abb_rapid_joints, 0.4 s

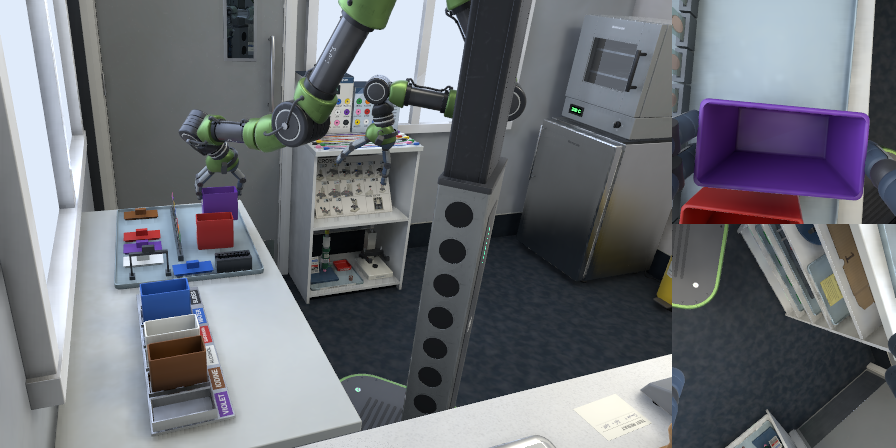R joints -12 -41 135 0 -112 -9, 225 -175 214, 35 18 -92, 87 31 39, 126, tips 0 -75 146, 12 74 147, -12 74 147. L joints -10 21 61 41 -93 44, 583 32 133, 25 -23 -94, -73 -68 -3, 94, tips 0 54 146, 12 -57 147, -12 -57 147. Torso joints 844. Base. Camera -283 1261 746, 34 -84 -43, -91 -40 7
T_ROB_R: MoveAbsJ [-12.2,-40.5,135.3,0.3,-111.9,-8.8], vmax, fine, tool0;
T_ROB_R: g_MoveTo 126.1;
T_ROB_R: Set_thumb [0.0,-74.9,145.6];
T_ROB_R: Set_index [11.5,73.7,146.7];
T_ROB_R: Set_middle [-11.5,73.7,146.7];
T_ROB_L: MoveAbsJ [-10.1,21.3,60.7,41.0,-93.4,44.0], vmax, fine, tool0;
T_ROB_L: g_MoveTo 94.1;
T_ROB_L: Set_thumb [0.0,54.4,145.7];
T_ROB_L: Set_index [11.5,-56.8,146.8];
T_ROB_L: Set_middle [-11.5,-56.7,146.7];
Set_torso [844.0];
Set_base [0.0,0.0,0.0];

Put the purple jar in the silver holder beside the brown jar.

T_ROB_R: MoveAbsJ [-12.3,-40.5,135.4,0.3,-111.9,-8.6], vmax, fine, tool0;
T_ROB_R: Set_index [11.5,73.6,146.8];
T_ROB_R: Set_middle [-11.5,73.6,146.8];
T_ROB_L: MoveAbsJ [-4.6,8.4,93.3,43.2,-100.5,65.8], vmax, fine, tool0;
T_ROB_L: g_MoveTo 79.2;
T_ROB_L: Set_thumb [0.0,31.2,144.8];
T_ROB_L: Set_index [11.5,-35.8,146.8];
T_ROB_L: Set_middle [-11.5,-36.8,147.7];
